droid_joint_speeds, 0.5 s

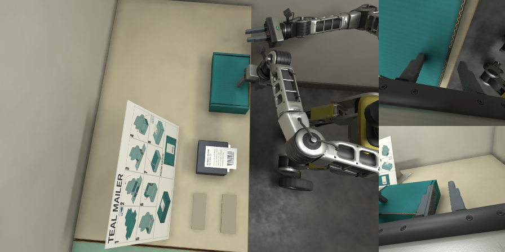R joints -11 48 -5 119 4 -12 41, 499 -276 117, 96 28 -5, 28 -96 0, 25. L joints 90 -2 -98 77 78 -81 -5, 474 -79 74, 24 2 -97, -97 -8 -24, 65. Torso joints 362. Base. Camera 645 382 1011, 3 -27 -96, -99 -16 1

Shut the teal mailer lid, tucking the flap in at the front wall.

[0.17, -0.01, -0.12, -0.01, 0.02, -0.20, 0.00, 0.77, 0.12, 0.10, 0.04, 0.22, 0.01, -0.05, 0.09, 0.44, 0.006, 0.000, 0.000, 0.000]
